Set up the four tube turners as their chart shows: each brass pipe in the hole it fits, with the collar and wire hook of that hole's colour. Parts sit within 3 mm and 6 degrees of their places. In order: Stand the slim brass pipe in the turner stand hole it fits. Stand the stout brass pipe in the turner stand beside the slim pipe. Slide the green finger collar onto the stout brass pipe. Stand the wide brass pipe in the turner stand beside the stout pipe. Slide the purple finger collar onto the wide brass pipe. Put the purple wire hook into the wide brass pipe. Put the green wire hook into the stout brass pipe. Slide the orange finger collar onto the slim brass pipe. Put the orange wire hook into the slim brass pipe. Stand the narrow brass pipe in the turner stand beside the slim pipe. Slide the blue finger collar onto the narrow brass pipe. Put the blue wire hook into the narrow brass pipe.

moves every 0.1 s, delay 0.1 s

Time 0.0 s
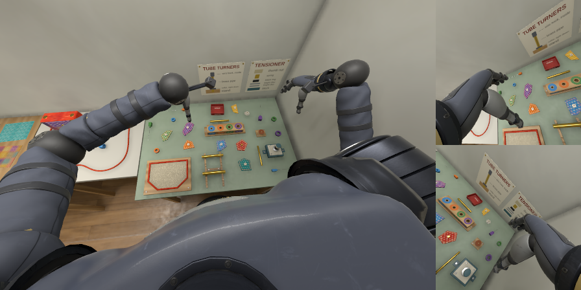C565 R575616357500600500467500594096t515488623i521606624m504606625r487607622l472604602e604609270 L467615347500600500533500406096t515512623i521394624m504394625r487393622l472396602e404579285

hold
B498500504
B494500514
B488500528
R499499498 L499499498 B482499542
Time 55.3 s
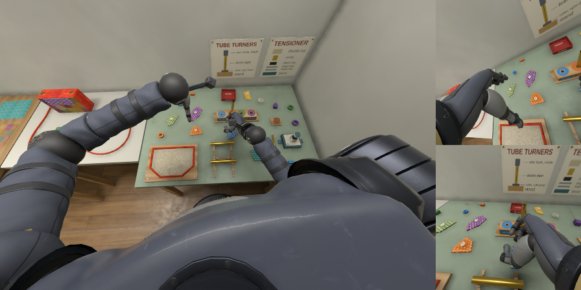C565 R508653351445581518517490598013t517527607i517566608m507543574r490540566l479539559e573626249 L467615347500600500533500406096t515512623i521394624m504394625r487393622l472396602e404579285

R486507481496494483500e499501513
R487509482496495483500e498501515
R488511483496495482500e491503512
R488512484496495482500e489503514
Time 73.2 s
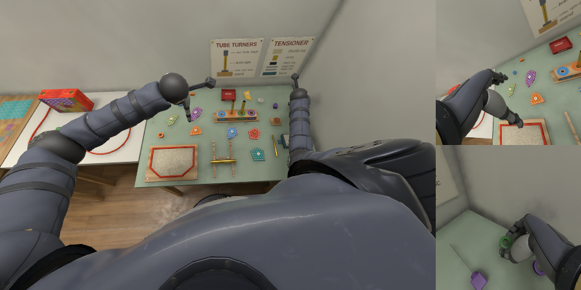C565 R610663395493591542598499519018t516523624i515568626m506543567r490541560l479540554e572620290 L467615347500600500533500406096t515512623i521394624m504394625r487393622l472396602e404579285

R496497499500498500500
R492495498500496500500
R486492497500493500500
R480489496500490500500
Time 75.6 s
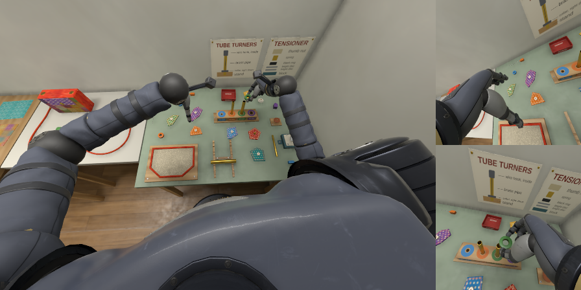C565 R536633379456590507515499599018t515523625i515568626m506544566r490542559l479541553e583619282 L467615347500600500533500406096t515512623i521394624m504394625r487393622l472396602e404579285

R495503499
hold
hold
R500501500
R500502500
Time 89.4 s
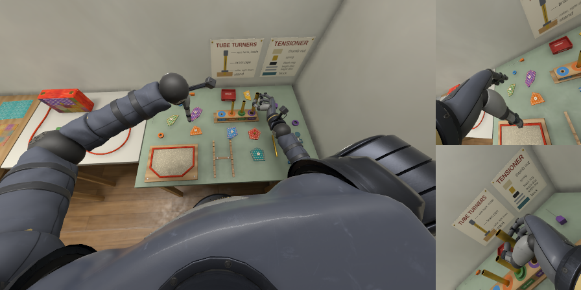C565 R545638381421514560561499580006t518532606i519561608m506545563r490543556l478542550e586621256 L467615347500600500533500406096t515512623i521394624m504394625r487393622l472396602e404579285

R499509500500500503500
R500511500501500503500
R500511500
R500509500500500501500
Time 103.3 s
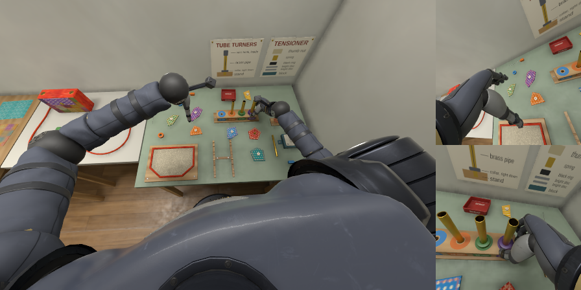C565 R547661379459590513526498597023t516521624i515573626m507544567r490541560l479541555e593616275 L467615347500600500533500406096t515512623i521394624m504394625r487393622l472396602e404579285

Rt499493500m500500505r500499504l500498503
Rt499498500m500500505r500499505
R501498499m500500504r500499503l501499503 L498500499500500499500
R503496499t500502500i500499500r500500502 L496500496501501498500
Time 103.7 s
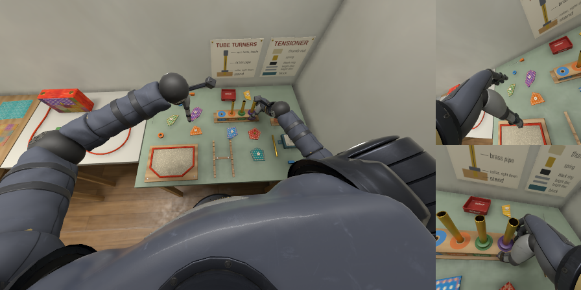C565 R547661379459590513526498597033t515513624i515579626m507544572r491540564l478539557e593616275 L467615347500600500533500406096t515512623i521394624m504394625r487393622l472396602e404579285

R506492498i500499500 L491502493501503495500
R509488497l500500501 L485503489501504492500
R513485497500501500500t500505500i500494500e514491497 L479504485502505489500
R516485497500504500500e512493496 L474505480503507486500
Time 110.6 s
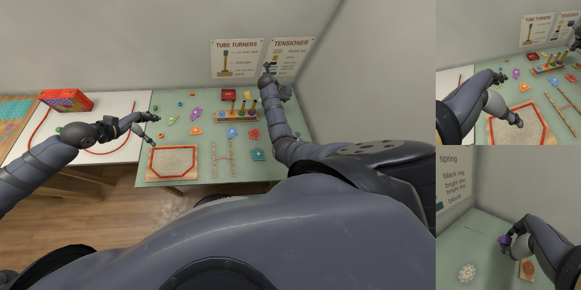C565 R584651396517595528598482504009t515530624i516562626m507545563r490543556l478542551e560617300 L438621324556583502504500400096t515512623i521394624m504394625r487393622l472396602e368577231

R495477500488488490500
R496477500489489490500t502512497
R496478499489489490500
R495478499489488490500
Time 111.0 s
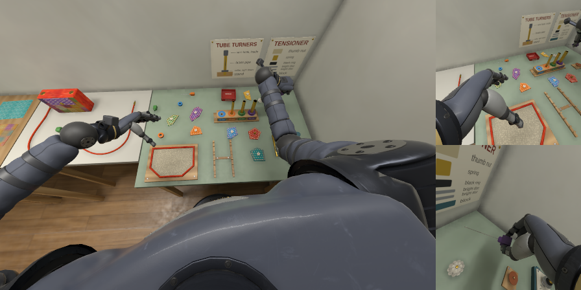C565 R583641395527595515592470525009t515530624i516562626m507545563r490543556l478542551e562615303 L438621324556583502504500400096t515512623i521394624m504394625r487393622l472396602e368577231

R495477500489488490500
R494479499489489490500
R492480498489489490500
R490482497489488491500
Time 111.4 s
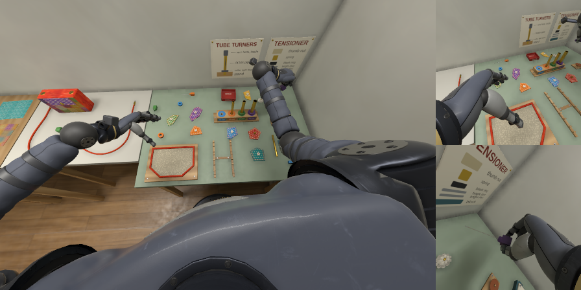C565 R581631394540592505581462546008t516530624i516562626m507545563r490543556l478542551e565614304 L438621324556583502504500400096t515512623i521394624m504394625r487393622l472396602e368577231

R487484496489488491500
R485487494489489490500
R483488493489489490500
R481489493489488490500
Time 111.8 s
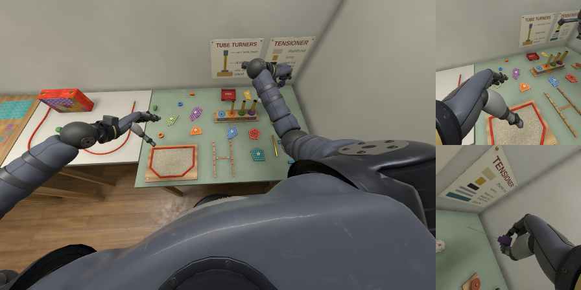C565 R575625392553585498565461565008t516530624i516562626m507545563r490543556l478542551e567613305 L438621324556583502504500400096t515512623i521394624m504394625r487393622l472396602e368577231

R480490493489488490500
R480491492489489490500e502497503
R480491492489489491500
R480490492489488491500
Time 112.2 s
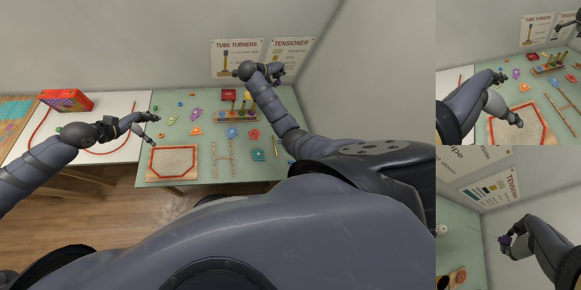C565 R567620389565575495547465581008t516530624i516562626m507545563r490543556l478542551e567612306 L438621324556583502504500400096t515512623i521394624m504394625r487393622l472396602e368577231

R480490492489489490500e495501500
R480491492489489490500e487506496
R480491492488489490500e482509493
R480491491488488490500e480510491
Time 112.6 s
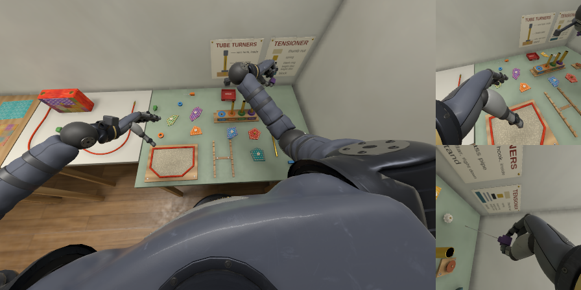C565 R559616385576564496527474593008t516530624i516562626m507545563r490543556l478542551e565613306 L438621324556583502504500400096t515512623i521394624m504394625r487393622l472396602e368577231

R481490491489488490500e480510490
R482491491489489491500e482508491
R482492492490490491500e488504495
R485493493491491492500e490503496
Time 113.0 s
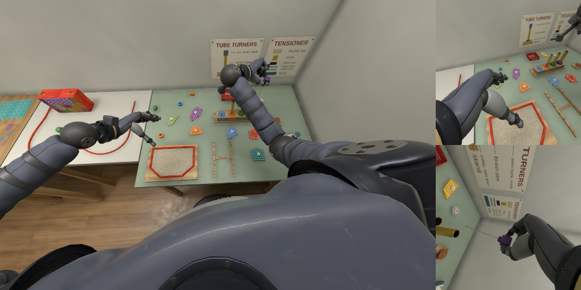C565 R551611382585552500508488599008t516530624i516562626m507545563r490543556l478542551e557617302 L438621324556583502504500400096t515512623i521394624m504394625r487393622l472396602e368577231

R488494494493493493500e489504495
R491496496495495496500e492503496
R494497498497497497500e497501499
hold
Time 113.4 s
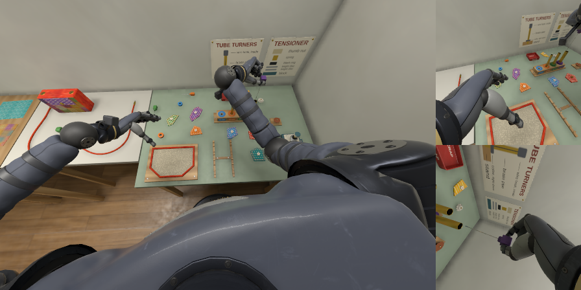C565 R546608380589545504497497600008t516530624i516562626m507545563r490543556l478542551e553618300 L438621324556583502504500400096t515512623i521394624m504394625r487393622l472396602e368577231

hold
hold
R500501499499499500500
R500502499
R500504499498500500500
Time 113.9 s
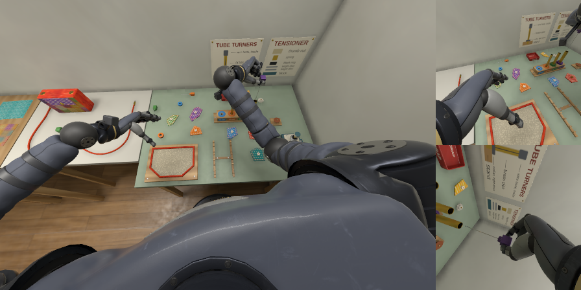C565 R546608380590544504496498600008t516530624i516562626m507545563r490543556l478542551e553618300 L438621324556583502504500400096t515512623i521394624m504394625r487393622l472396602e368577231

R500506500
R500510500499500500500
R500515500
R500522500
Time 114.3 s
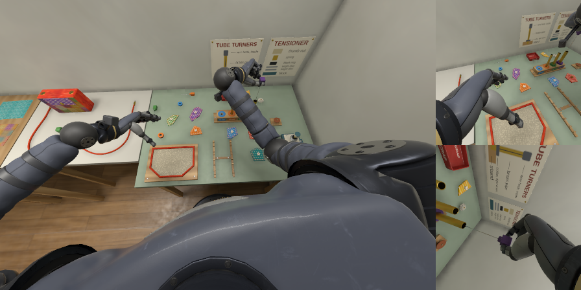C565 R546611380590544503496500600008t516530624i516562626m507545563r490543556l478542551e553618300 L438621324556583502504500400096t515512623i521394624m504394625r487393622l472396602e368577231

R500528500
R500532499
R500532499
R500525500
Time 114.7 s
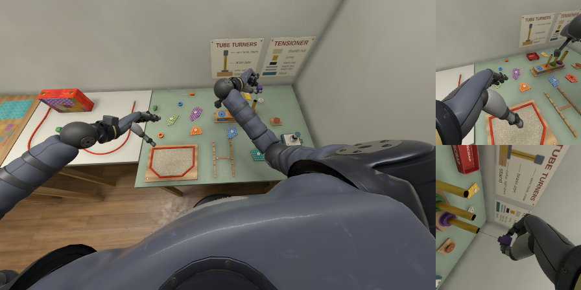C565 R546622379590544503496501600008t516530624i516562626m507545563r490543556l478542551e553620296 L438621324556583502504500400096t515512623i521394624m504394625r487393622l472396602e368577231

R500516500
R500507500
hold
R500500500
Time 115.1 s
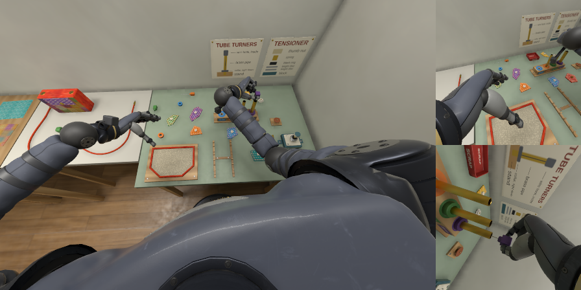C565 R546630379590544503496500600008t516530624i516562626m507545563r490543556l478542551e553621293 L438621324556583502504500400096t515512623i521394624m504394625r487393622l472396602e368577231

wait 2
R500502500
R500505500
R500509500
R500512500
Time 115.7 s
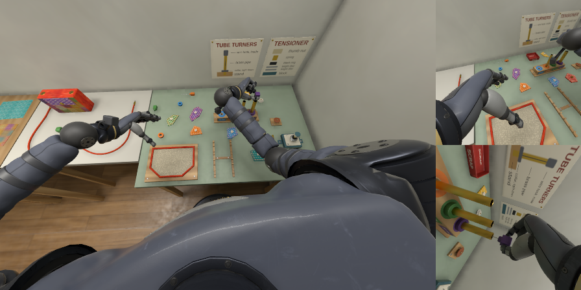C565 R546631380590544503496500600008t516530624i516562626m507545563r490543556l478542551e553622293 L438621324556583502504500400096t515512623i521394624m504394625r487393622l472396602e368577231

R500512499
R500511499t501509497i501491497
R500508500t500503499i500497499
R500504500t500499500i500501500
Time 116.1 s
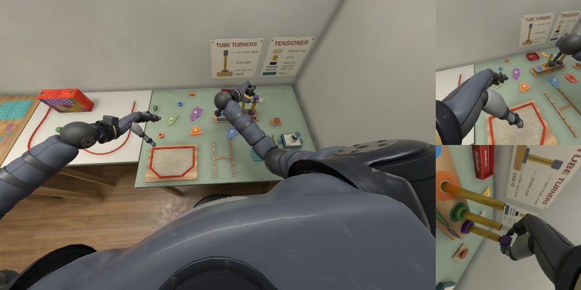C565 R546636379590544503496500600009t516530624i516562626m507545563r490543556l478542551e553622292 L438621324556583502504500400096t515512623i521394624m504394625r487393622l472396602e368577231

R500501500t500498500i500502500
Rt500497500i500503500
Rt500496500i500504500
Rt500494500i500507500m500499505r500500503l501498504
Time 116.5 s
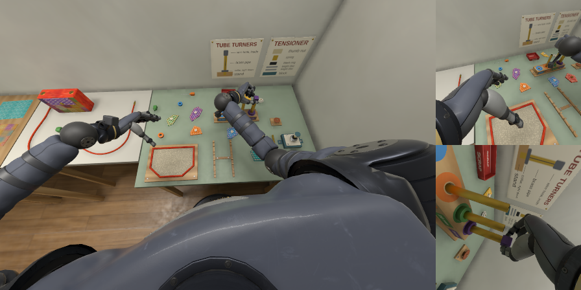C565 R546637379590544503496500600012t516528624i515565626m507545563r490543556l478542551e553622292 L438621324556583502504500400096t515512623i521394624m504394625r487393622l472396602e368577231

Rt500496500i500505500m500499506r500499504l500499503
Rm500500506r500498507l501498506
R499499500m499500506r500499504
R496497500m499500505r500501503l500500503
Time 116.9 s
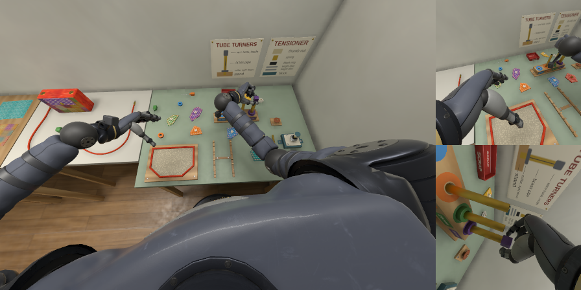C565 R546637379590544503496500600020t515523624i515571626m507544568r490541560l478540554e553622292 L438621324556583502504500400096t515512623i521394624m504394625r487393622l472396602e368577231

R491495501499500501500m500499504r500500502l500500502
R484492503499500503500m500500502l500500502
R477490505499499506500m500500502
R471487508499498509500r500500502
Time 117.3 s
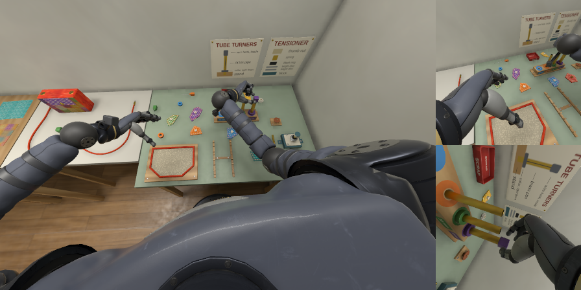C565 R542635380589546503496501600020t515523624i515571626m506543573r490541564l478539558e550622293 L438621324556583502504500400096t515512623i521394624m504394625r487393622l472396602e368577231

R466485511499498512500r500500502
R462484515499498516500r500499501
R460485517498498518500e474485518
R460485518498497519500e482482523
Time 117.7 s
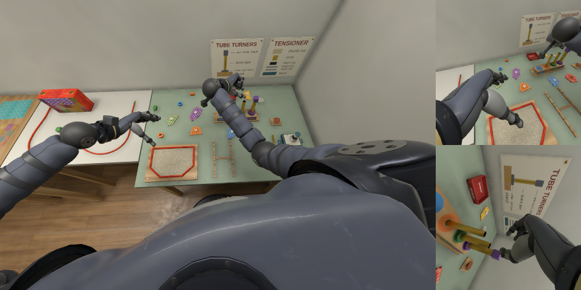C565 R527630385579561504493502600020t515523624i515571626m506543574r490541566l478539559e539618298 L438621324556583502504500400096t515512623i521394624m504394625r487393622l472396602e368577231

R461485519498497519500e484481523
R461485519498497519500e487479523
R460485518498497519500e494476526
R460486518498497519500e499475527
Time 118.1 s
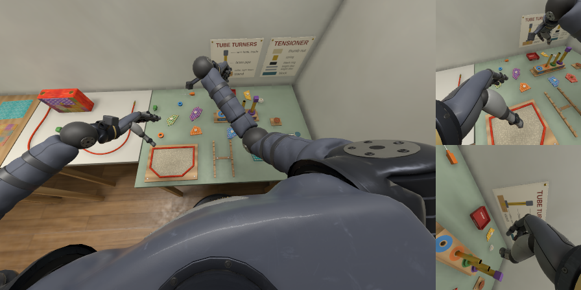C565 R509624393559580505488503599020t515523624i515571626m506543574r490540566l478539559e532610308 L438621324556583502504500400096t515512623i521394624m504394625r487393622l472396602e368577231

R462486519498497519500e499474526
R462486519498497519500e493476519
R462486518498497519500e486478513
R462487517498497519500
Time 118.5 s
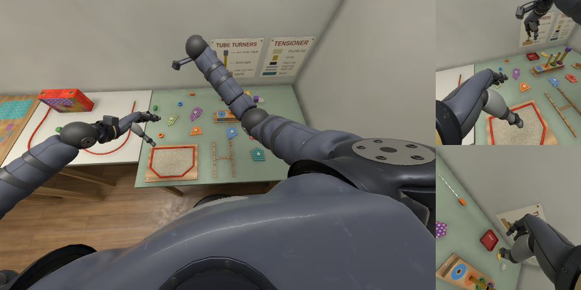C565 R491619401535594504484502599020t515523624i515571626m506543574r490540566l478539559e530598319 L438621324556583502504500400096t515512623i521394624m504394625r487393622l472396602e368577231

R465488516499497518500
R471490514499498515500e491483508
R478493511499499511500e498484509
R486495508500499508500e501489507
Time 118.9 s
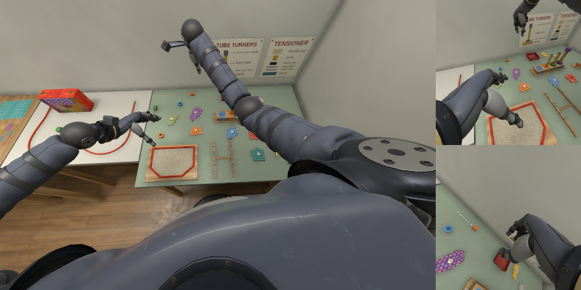C565 R475614408510599502480500598020t515523624i515571626m506543574r490540566l478539559e524590323 L438622324556583502504500400096t515512623i521394624m504394625r487393622l472396602e368577231

R492497505500499505500e501494504
R496498502e501497502
hold
hold
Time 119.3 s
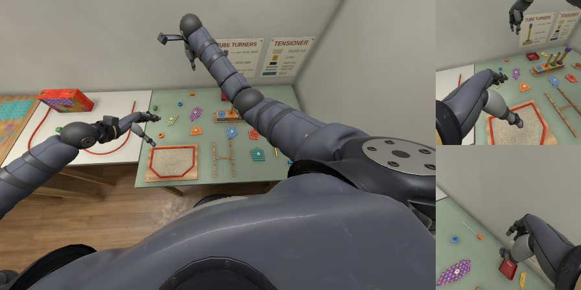C565 R470613410503600502478499598020t515523624i515571626m506543574r490540566l478539559e523586325 L438621324556583502504500400096t515512623i521394624m504394625r487393622l472396602e368577231

hold
B502500497
B507500485
B514500470
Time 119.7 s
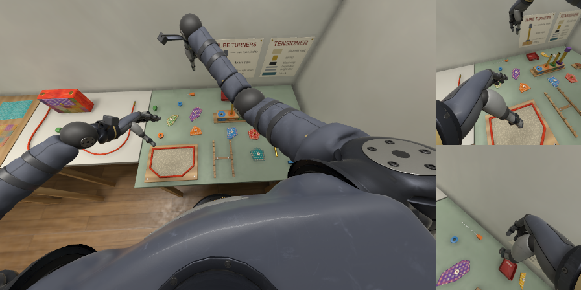C565 R470612411502600502478498598020t515523624i515571626m506543574r490540566l478539559e523586326 L438621325556583502504500400096t515512623i521394624m504394625r487393622l472396602e368577231

R502502503 L501501503 B518499462
B515500469
B507500484
R498497496 B502500489
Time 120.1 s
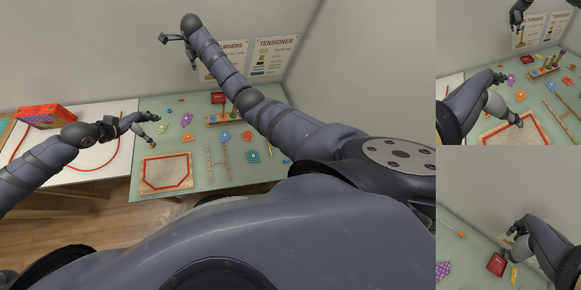C565 R471613410502600501479499598020t515523624i515571626m506543574r490540566l478539559e523586323 L438622324556583501504499400096t515512623i521394624m504394625r487393622l472396602e368577228

R497494492 L499497492 B502500479
R500496496 B504500463
L502501504 B506500448
R505506507 B508499437
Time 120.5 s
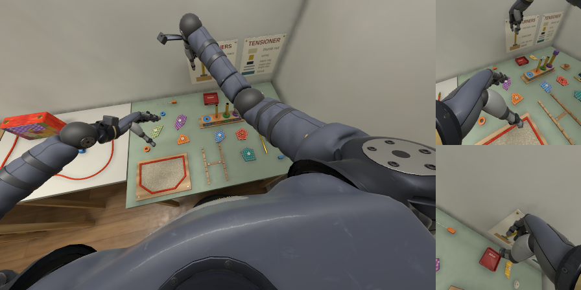C565 R470611411503600503478498598020t515523624i515571626m506543574r490540566l478539559e522586327 L438621325556583502504500400096t515512623i521394624m504394625r487393622l472396602e369577230

B510499431
B510499429
R500497496 B509499430
B508499433
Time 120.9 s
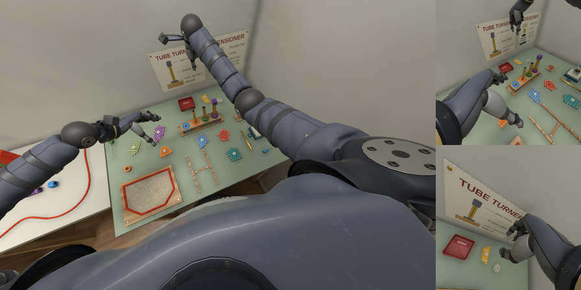C565 R471613410503600502479499598020t515523624i515571626m506543574r490540566l478539559e521586325 L438621325556583502504499400096t515512623i521394624m504394625r487393622l472396602e368577227

B507499440
B506500450
R499500500 B505500463
B503500477
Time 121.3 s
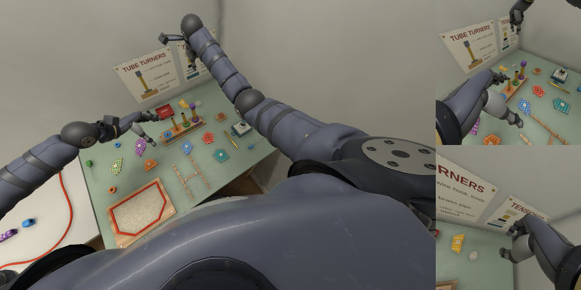C565 R471613410502600502479499598020t515523624i515571626m506543574r490540566l478539559e522586325 L438621324556583502504499400096t515512623i521394624m504394625r487393622l472396602e368577229

L498499497
R497498498
hold
hold
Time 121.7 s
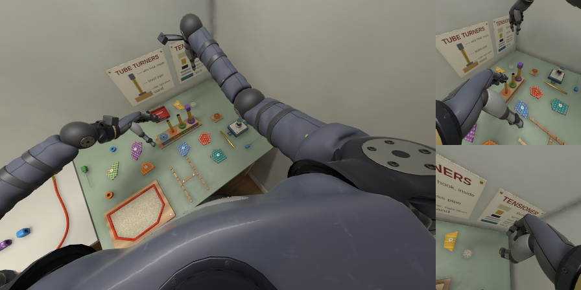C565 R470612410502600502478499598020t515523624i515571626m506543574r490540566l478539559e524586326 L438621324556583502504500400096t515512623i521394624m504394625r487393622l472396602e368577232

hold
hold
hold
hold
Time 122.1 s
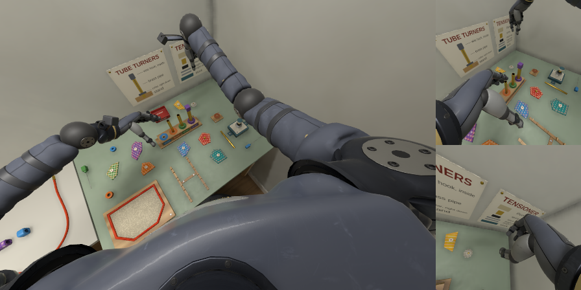C565 R470613410502600502478499598020t515523624i515571626m506543574r490540566l478539559e523586325 L438621324556583502504500400096t515512623i521394624m504394625r487393622l472396602e368577231

hold
Li499500500m500510500r500504501
Li497500500m500534493r500524499l501512505
Li495500500m501555471r501558481l504543504
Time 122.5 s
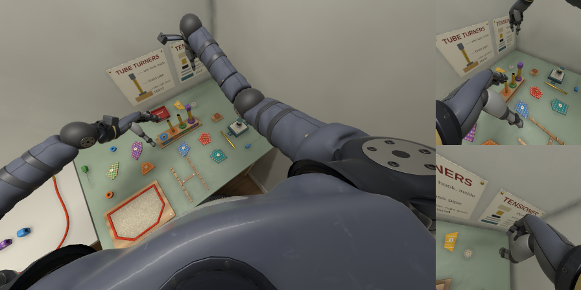C565 R470612410503600502478499598020t515523624i515571626m506543574r490540566l478539559e523586325 L438621324556583502504500400096t515512623i521394624m504400625r488396622l472396602e368577231

Li495500500m502549457r502560455l507563481
Lm502527461r503539450l506550456
Lr501511464l503523458
Lm500502493r501501485l500502475
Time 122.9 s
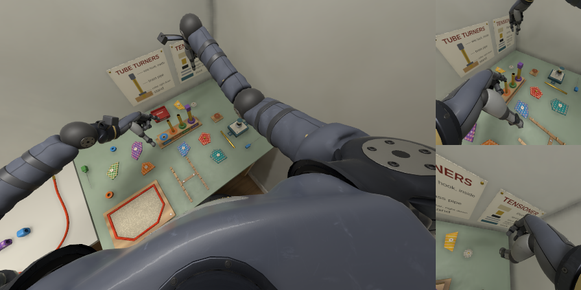C565 R470612410503600502479499598020t515523624i515571626m506543574r490540566l478539559e523586325 L438621324556583502504500400072t515512623i515395624m506455581r490460576l479462576e368577231

Lm500501495l500500494
Lt500498501i500506502r500500498l501499496
R502501496 L498501499499499500500t500490502i500516502
R506502491500499500500 L494502498499497501500t500488501i500516501
